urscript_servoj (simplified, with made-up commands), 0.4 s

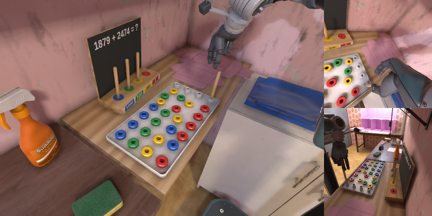R joints 104 49 -100 134 -105 103 -49, 410 -143 179, -9 12 -99, 65 -74 -15, 32, tips 16 23 124, 24 70 126, 6 70 125, -10 40 66, -21 39 60. Torso joints 690. Camera 170 425 457, 48 -59 -65, -74 -67 6
servoj([1.8073, 0.8621, -1.7381, 2.3390, -1.8282, 1.8007, -0.8508])
rq_move(171)
set_thumb([0.016, 0.023, 0.124])
set_index([0.024, 0.070, 0.126])
set_middle([0.006, 0.070, 0.125])
set_ring([-0.010, 0.040, 0.066])
set_little([-0.021, 0.039, 0.060])
set_torso([0.690])

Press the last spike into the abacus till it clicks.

servoj([1.8793, 0.8889, -1.7953, 2.4192, -1.7704, 1.7991, -0.7786])
rq_move(170)
set_thumb([0.015, 0.024, 0.124])
set_little([-0.021, 0.039, 0.059])
set_torso([0.689])
